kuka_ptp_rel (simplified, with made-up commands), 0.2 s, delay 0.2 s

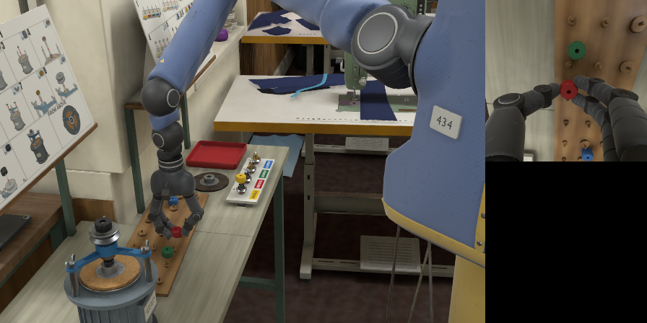R joints 36 107 -73 123 -53 -7 155, 324 -693 55, -1 -1 -100, 66 -75 0, 17, tips 0 -20 175, 15 21 178, -15 19 178. Torso joints 745. Base. Camera 1062 539 936, -55 -71 -44, -78 63 -4

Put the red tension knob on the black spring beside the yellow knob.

PTP_REL {A1 -0.36, A2 3.73, A3 -3.19, A4 0.51, A5 3.72, A6 1.49, A7 -18.92}
GRIP(2.5)
